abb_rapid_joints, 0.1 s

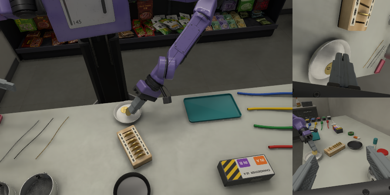R joints 131 97 44 110 -3 -55 103, 499 -299 249, 46 87 -18, 89 -45 12, 94. L joints 99 53 56 110 114 27 36, 489 87 48, 17 -69 -70, 17 -68 71, 1. Torso joints 722. Camera 1004 46 692, -65 12 -75, 24 97 -5
T_ROB_R: MoveAbsJ [130.7,97.1,44.0,109.8,-2.6,-55.2,102.6], vmax, fine, tool0;
T_ROB_R: g_MoveTo 94.0;
T_ROB_L: MoveAbsJ [98.7,52.7,56.0,110.0,114.4,26.9,35.9], vmax, fine, tool0;
T_ROB_L: g_MoveTo 0.9;
Set_torso [721.6];

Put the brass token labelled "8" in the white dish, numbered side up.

T_ROB_L: MoveAbsJ [98.4,52.6,56.1,109.8,114.5,26.9,35.7], vmax, fine, tool0;
T_ROB_L: g_MoveTo 0.0;
